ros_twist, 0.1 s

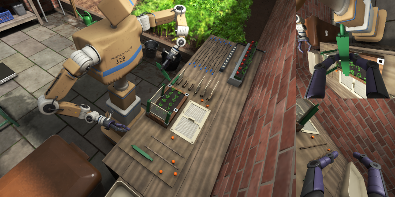R 363 -343 235, 97 25 0, 16 -60 78, 38, tips 0 -28 146, 0 27 147. L 276 197 289, -18 -60 -78, -9 80 -59, 14, tips 0 14 144, 0 -16 145. Base. Camera 675 -620 1073, -33 52 -79, 82 58 4

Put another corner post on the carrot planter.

right_twist: {linear: {x: 0.000, y: 0.000, z: 0.000}, angular: {x: 0.00, y: 0.00, z: 0.00}}
right_gripper: {position: 0.038}
right_thumb: {thumb_x: 0.000, thumb_y: 0.000, thumb_z: 0.000}
right_index: {index_x: 0.000, index_y: 0.000, index_z: 0.000}
left_twist: {linear: {x: 0.041, y: 0.051, z: -0.024}, angular: {x: -0.36, y: 0.76, z: 0.98}}
left_gripper: {position: 0.000}
left_thumb: {thumb_x: 0.000, thumb_y: 0.000, thumb_z: 0.000}
left_index: {index_x: 0.000, index_y: 0.000, index_z: 0.000}
cmd_vel: {linear: {x: 0.000, y: 0.000}, angular: {z: 0.00}}
